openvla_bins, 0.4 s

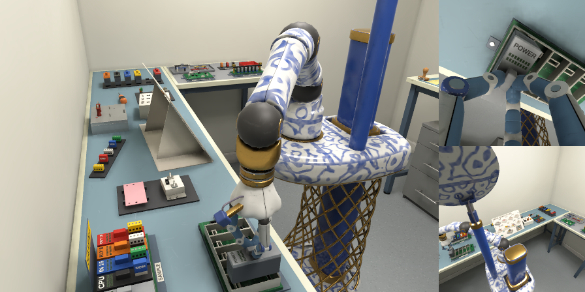R 65 192 654, 0 90 43, -30 -41 86, 5, tips 0 -17 146, 5 5 144, -5 5 145. Base. Camera 578, 0 -89 -45

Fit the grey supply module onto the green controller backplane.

128 132 130 128 128 128 51 128 128 128 128 128 128 128 128 128 128 128 128
